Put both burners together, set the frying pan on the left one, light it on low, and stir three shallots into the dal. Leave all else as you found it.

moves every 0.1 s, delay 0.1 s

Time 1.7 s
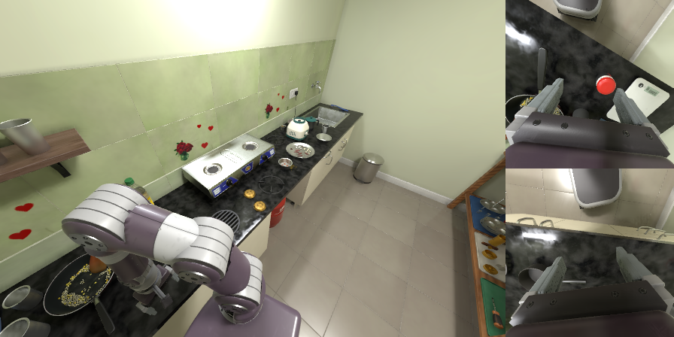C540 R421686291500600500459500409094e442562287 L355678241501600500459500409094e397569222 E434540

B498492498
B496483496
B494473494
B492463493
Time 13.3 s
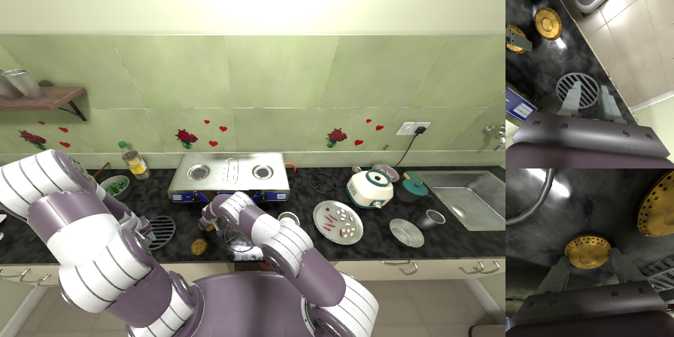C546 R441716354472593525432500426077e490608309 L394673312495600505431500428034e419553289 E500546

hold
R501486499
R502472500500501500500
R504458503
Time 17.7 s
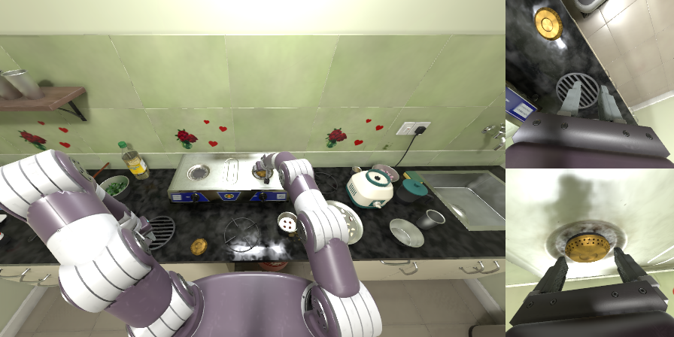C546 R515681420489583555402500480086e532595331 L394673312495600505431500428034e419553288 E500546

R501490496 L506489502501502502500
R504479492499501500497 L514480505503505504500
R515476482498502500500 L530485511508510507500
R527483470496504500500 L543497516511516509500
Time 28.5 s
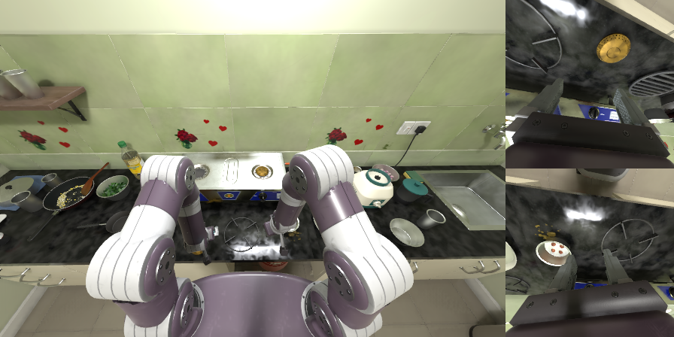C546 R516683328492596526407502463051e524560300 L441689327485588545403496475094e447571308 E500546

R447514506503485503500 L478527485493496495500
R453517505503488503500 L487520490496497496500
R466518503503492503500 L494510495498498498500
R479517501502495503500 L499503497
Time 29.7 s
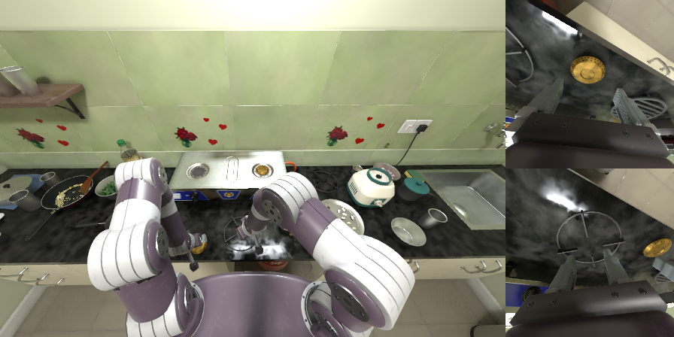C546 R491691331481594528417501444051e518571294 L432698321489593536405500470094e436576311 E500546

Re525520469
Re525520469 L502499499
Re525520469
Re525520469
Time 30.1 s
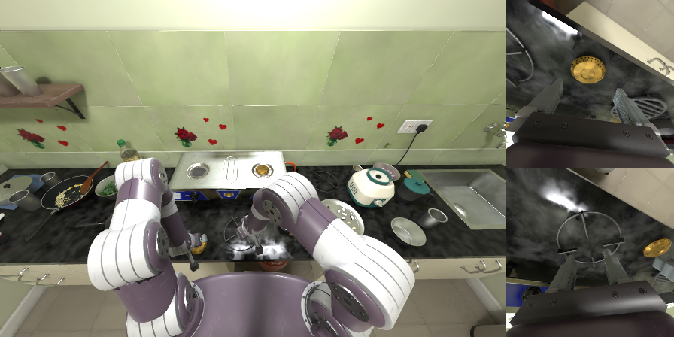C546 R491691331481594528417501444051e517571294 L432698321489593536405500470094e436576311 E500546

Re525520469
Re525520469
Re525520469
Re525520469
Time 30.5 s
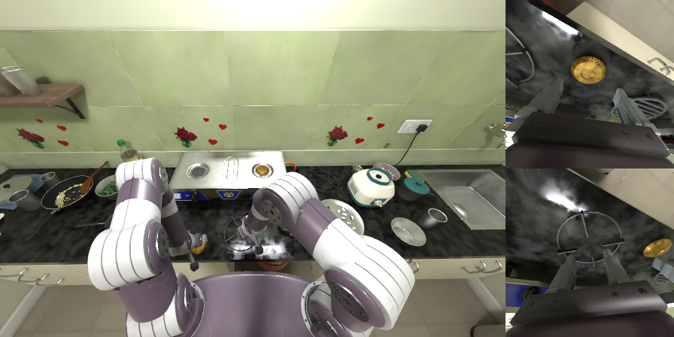C546 R491691331481594528417501444051e517571294 L432698321489593536405500470094e436576311 E500546

Re525520469
Re525520469
hold
hold
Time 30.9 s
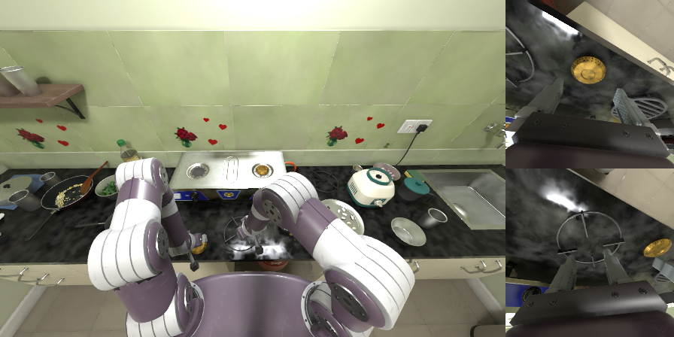C546 R491691331481594528417501444051e517571294 L432698321489593536405500470094e436576311 E500546

R502510498500500500490 L501510505500501500500
R503521497500500500481 L502520510500502500500
R504528497 L502525510500502500500
R504529497 L501523507
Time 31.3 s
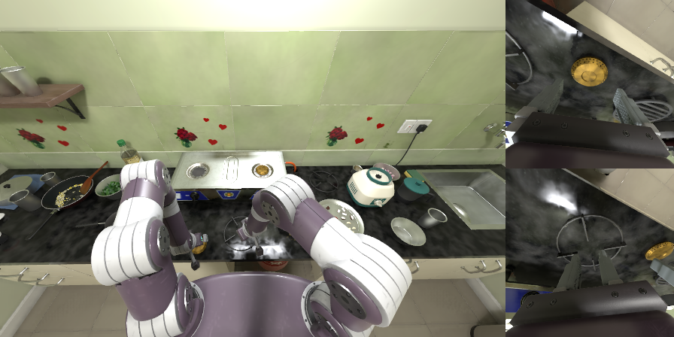C546 R492697330481594528417501444032e516578296 L432703324489593536404500471094e436583315 E500546

R504526496 L501519503500501500500
R503521497501499501500 L501514499500501500460
R501516498 L501508498500500500460
R501513498500500500497 L501502499500500500460
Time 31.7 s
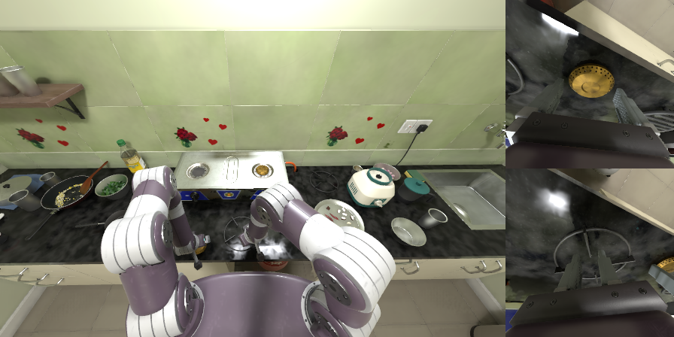C546 R493707329481594528418500443032e514586299 L433711325490593536404500473076e435590317 E500546

R500508499500500500497 L500502499500500500490
L500502499500500500490
L500502499500500500490
R501499500500500500471
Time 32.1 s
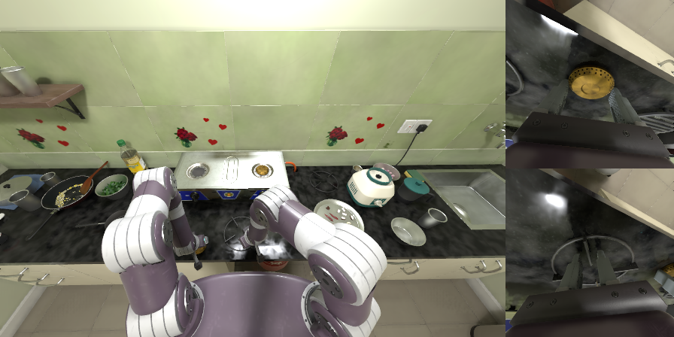C546 R493710329481594528418500443029e513588300 L432711326490593536404500472076e435590317 E500546

hold
R500499500
hold
hold
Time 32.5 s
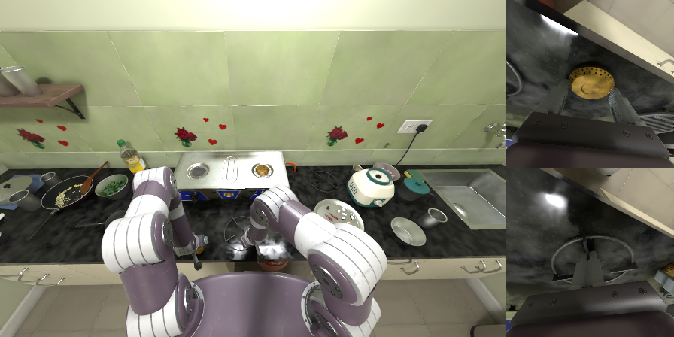C546 R493710330481594528418500443004e513588300 L432711326490593536404500472076e435590317 E500546

hold
hold
hold
R501499500
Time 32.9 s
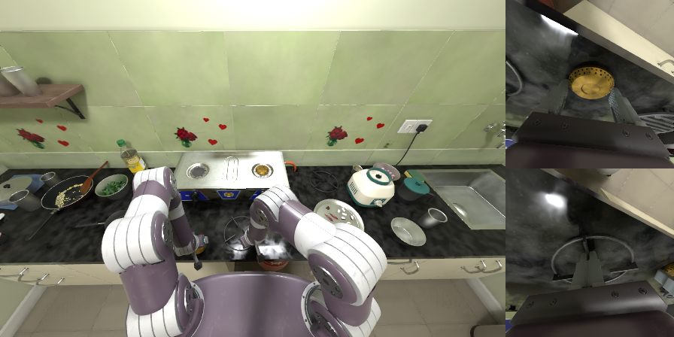C546 R493710329481594528418500443004e513588300 L432711326490593536404500472076e435590317 E500546

hold
hold
hold
hold
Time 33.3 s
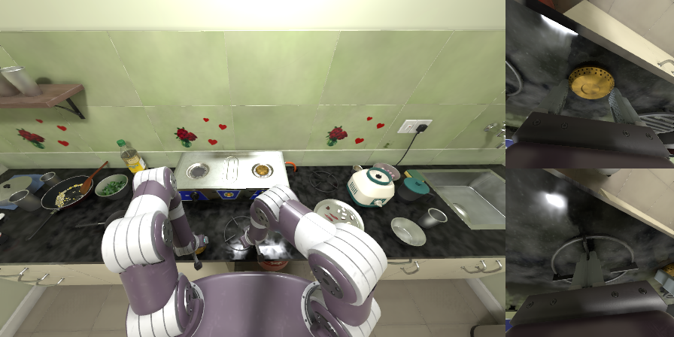C546 R493710330480594528418500443004e514588300 L432711326490593536404500472076e435590317 E500546

hold
hold
hold
R501486500 L500489500
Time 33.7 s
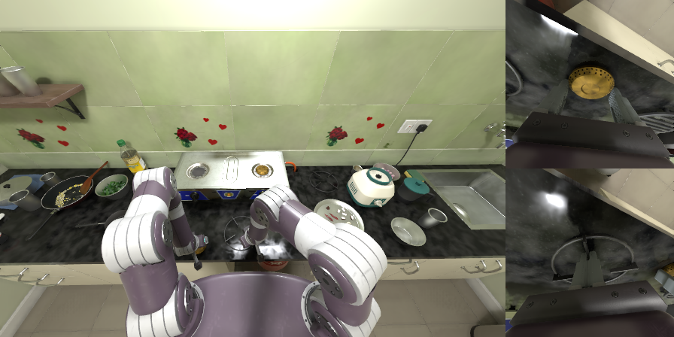C546 R493710330481594528418500443004e513588300 L432711326490593536404500472076e435590317 E500546

R502471502500501500500 L500475503
R503458507498502501500 L499460511
R505453510496503501500 L499453518500501500500
R507448517495505501500 L498451525
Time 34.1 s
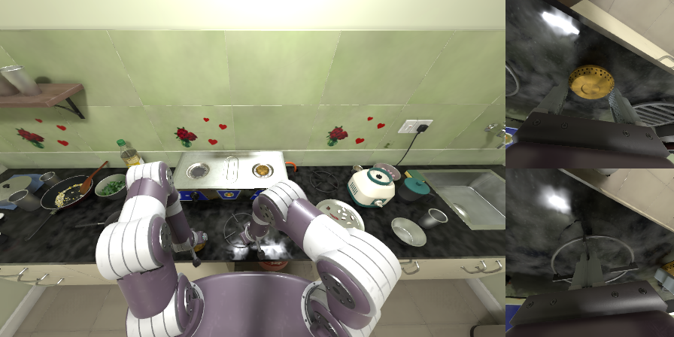C546 R494698331480595526417498444004e519575297 L432700328490593536404500472076e438574311 E500546

R508448522495505501500e529474479 L497454531500502500500
R509451526496506501500 L495459538
R514444536497508499500 L495463542500502500500
R524437552498511498500 L495467545
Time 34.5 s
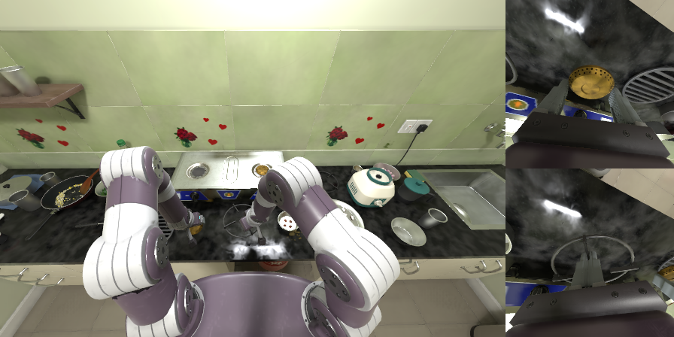C546 R493684336477595521415491448004e521564300 L430682342491593536403500475076e441560304 E500546

R533441567499514496500e523467515 L495472548501501500500
R539454579500516495500e523485519 L494478551501502500500
R542469585501517494500e522501524 L494482553
R537483579502515495500 L494487554
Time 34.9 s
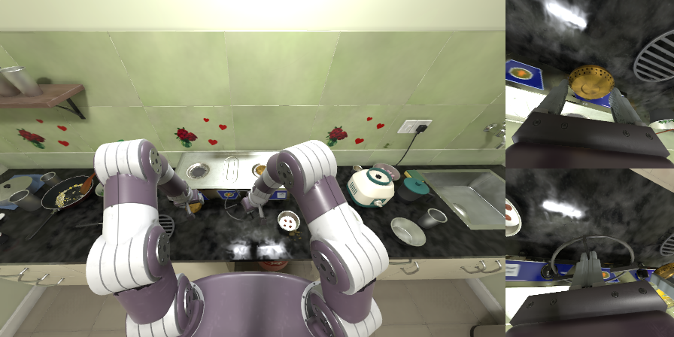C546 R500669356480596520409490459004e528558307 L427671363492593536403500477076e441559307 E500546

R524492563502510498500 L494490555501501500500
R517496554503508498500e513565496 L493494553
R517494554503507497500e511568498 L493495553502501501500
R521495557505508495500e508569505 L493495553502501501500
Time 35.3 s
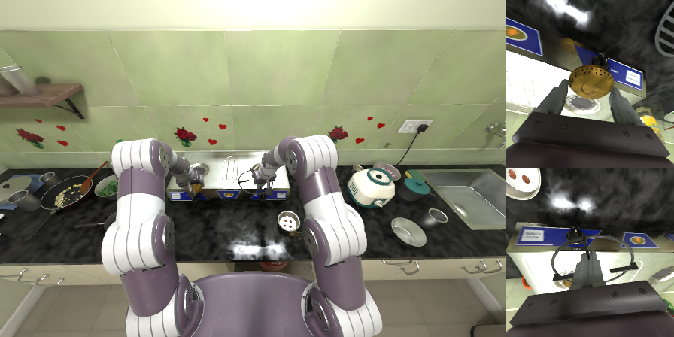C546 R509667379482596523405490470004e532566313 L424668385492593535402500478076e440567316 E500546

R526495570506509493500e506572518 L493495553
R526496569506509490500 L494497555501501500500
R520496555507508488500e496553515 L495498553e496548527
R513500535505507487500e493553503 L495498542
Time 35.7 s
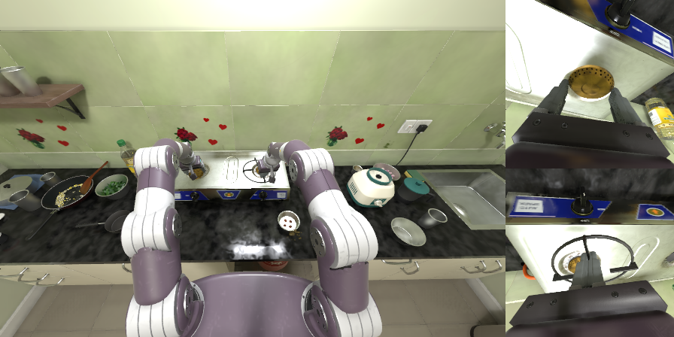C546 R515666398481594529404489475004e535574324 L420669408492593535402500479076e438586328 E500546

Re493560490 L496500527
Re492557486 L498496513
Re491559486
Re491560487
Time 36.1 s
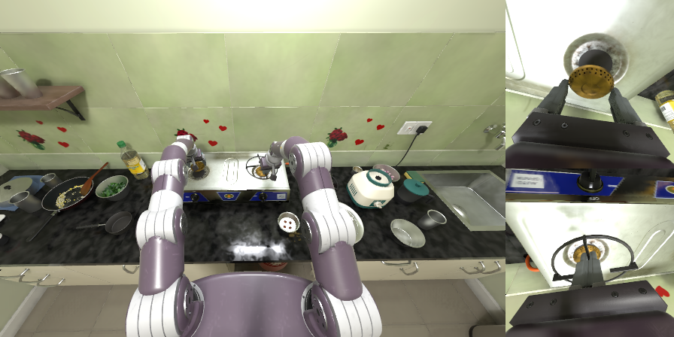C546 R517668401482593532403490476004e536575324 L419669418492593536402500479076e438596331 E500546

Re491560487
Re492559486
Re492558486
R503496511501505488500e491558486
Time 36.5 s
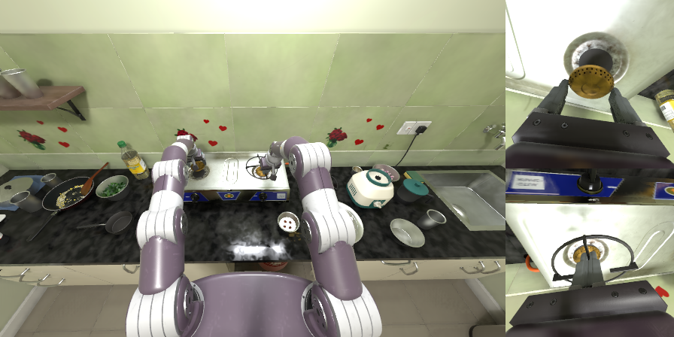C546 R517669401482593532403490476004e535575324 L419669418492593537402500479076e438596331 E500546

Re491558486
Re491559486
Re491559486
Re491559486 L501498497
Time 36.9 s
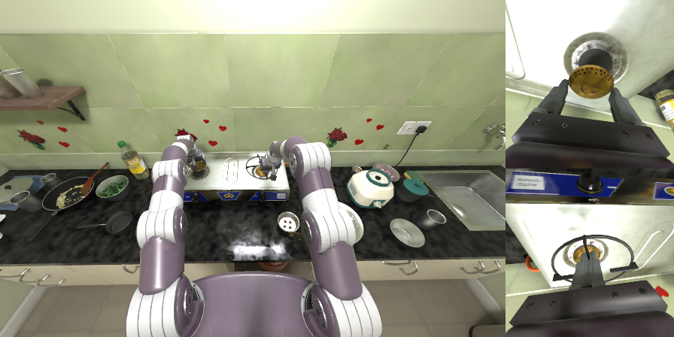C546 R517668401482593532404490476004e535575325 L419669418492593537402500479076e438596331 E500546

Re491559486
Re491559486
Re491559486
Re491559486
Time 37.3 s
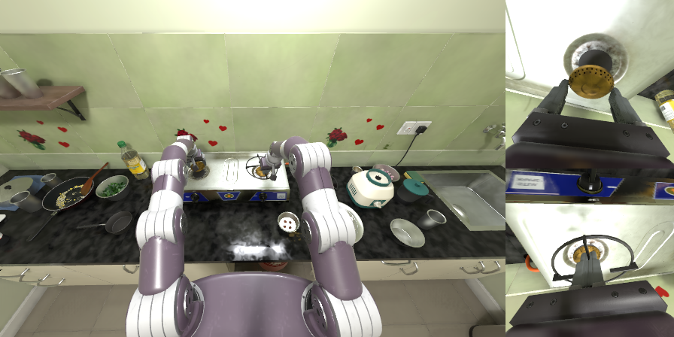C546 R517668401482593532404490476004e535575325 L419669418492593537402500479076e438596331 E500546

Re491559486
Re491559486
Re491559486
Re503508503
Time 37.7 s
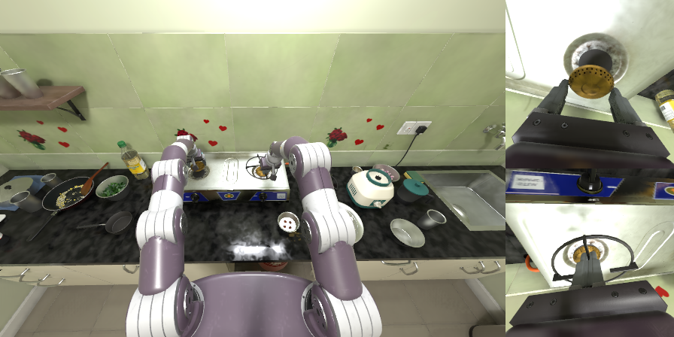C546 R517668401482593532404490476004e535575325 L419669418492593537402500479076e438596331 E500546

Re502505505 Le500505501
R500500493499497501500 L500500498502500501500
R499502488498494500500 L500506496506500501500
R503499496500492498500 L499505495510500502500
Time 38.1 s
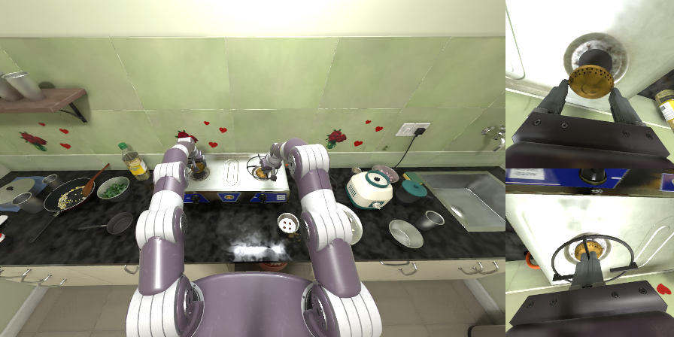C546 R517672401481593532404490474004e536577325 L419673418492592538402500479076e438597330 E500546

R506499502501490498500 L498508494511500502500
R506500504502490498500 L499509495510500502500
R506501504502490498500 L499511496508500502500
R506501504502490497500 L499511496506500501500
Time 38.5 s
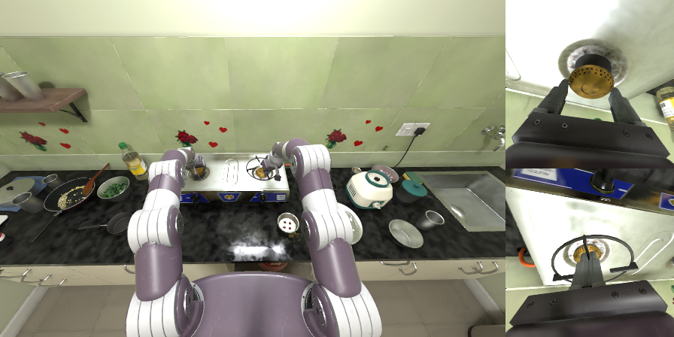C546 R519672403480593530408493460004e538579327 L418677417489585552402500480076e438593327 E500546

R506500503502490497500 L500509497
R506500503502490498500 L500506498501500500510
R506500503501490498500
R506502503501490498500 L501501498
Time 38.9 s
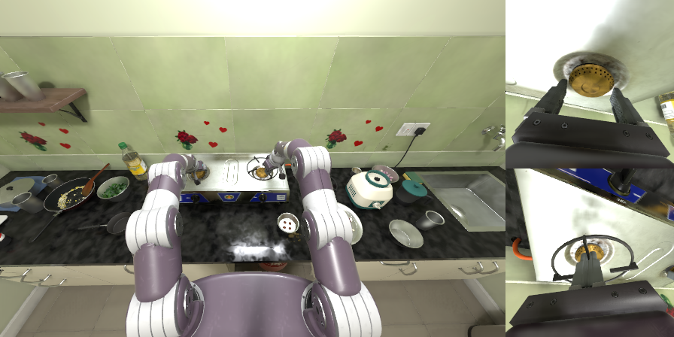C546 R521673405479593529416497447004e539582329 L418681417489583555402500480086e438595327 E500546

R505505503502491498500
R504510502501493499500
R502513501501497499500
R501514499
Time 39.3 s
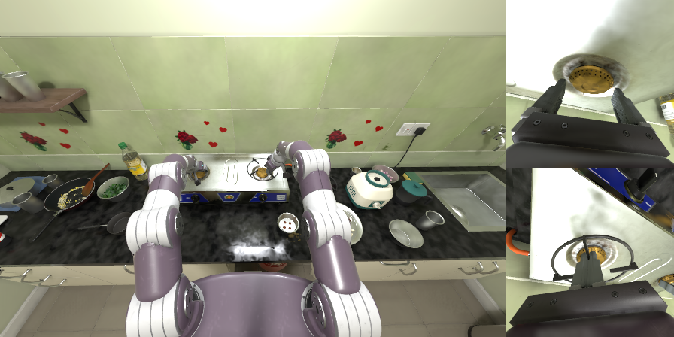C546 R523676406478594526422499437004e540587331 L418681417489583555402500480086e437595327 E500546

R500511498
R500507498500499500523
R500503498
hold
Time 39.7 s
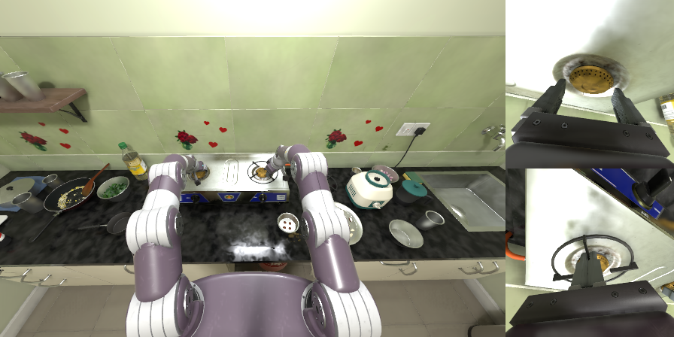C546 R523681406478594527423500436027e540589332 L418681417489583555402500480086e438595327 E500546

hold
hold
hold
hold
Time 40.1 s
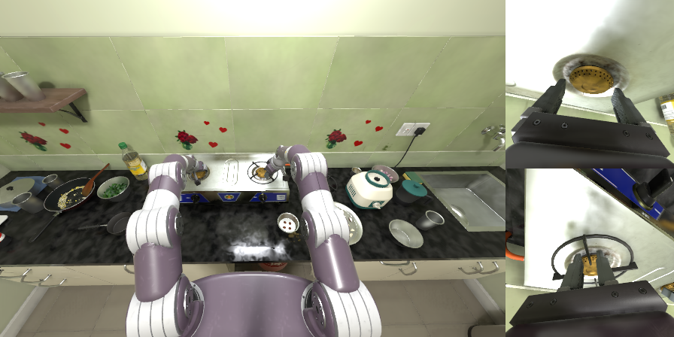C546 R523681406478594527423500436027e540589332 L418681417489583555402500480086e437595327 E500546

L500498499
R501499498 L500498500
hold
hold
